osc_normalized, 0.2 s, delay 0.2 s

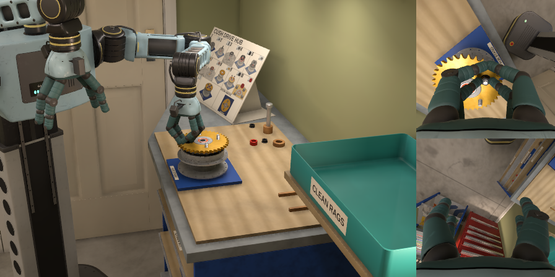R 560 -192 372, 0 0 -100, 0 100 0, 112, tips 19 -66 131, 19 66 131, -19 66 131, -19 -66 131. L 429 227 134, 2 -6 -100, -91 -43 1, 0, tips 18 7 126, 19 -2 123, -19 -13 130, -19 13 130. Base. Camera 1507 -717 785, -66 63 -41, 69 72 0

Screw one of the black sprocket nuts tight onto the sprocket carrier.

[0.000, 0.000, 0.000, 0.000, 0.000, 0.000, -1.00, 0.000, 0.000, 0.000, 0.000, 0.000, 0.000, 0.000, 0.000, 0.000, 0.000, 0.000, 0.000, 0.000, 0.000, 0.000, 0.000, 0.000, 0.000, 1.00, 0.000, 0.077, 0.041, 0.000, -0.104, 0.066, 0.000, -0.101, 0.078, 0.000, 0.101, 0.078, 0.000, 0.000, 0.000]
